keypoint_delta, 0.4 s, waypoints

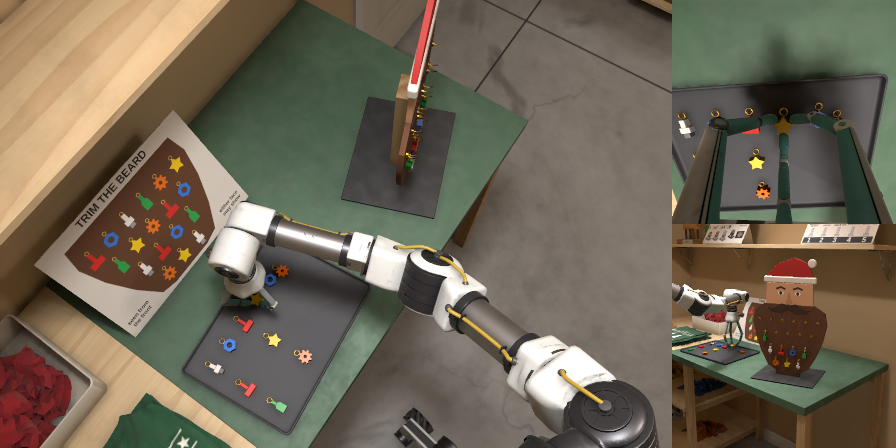R -229 1383 387, -1 100 0, 89 1 45, 23, tips 0 -18 199, 15 8 199, -17 9 199. Base. Camera 1415, -3 93 38, 100 3 0

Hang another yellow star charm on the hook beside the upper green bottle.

R553476510478488473448499462t500509497i487494496m513493495 B500500500
